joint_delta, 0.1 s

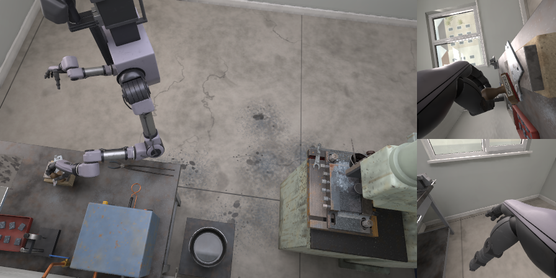R joints -6 -1 111 -22 -60 81, 497 -313 977, 55 28 -79, 44 -90 -2, 96, tips 15 -12 123, 26 105 124, 5 106 125, -16 106 122, -40 102 103. L joints -3 23 112 55 -34 -94, 572 308 1042, 89 17 -42, -28 94 -22, 25, tips 14 -27 124, 22 -67 125, 5 -68 125, -12 -61 122, -31 -63 110. Torso joints 572. Base. Camera 24 951 2459, -17 -35 -92, -93 38 2

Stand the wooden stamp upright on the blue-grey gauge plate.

L493457501564531341485t501489497i499507498m500506498r500500500l500499500 B500500500
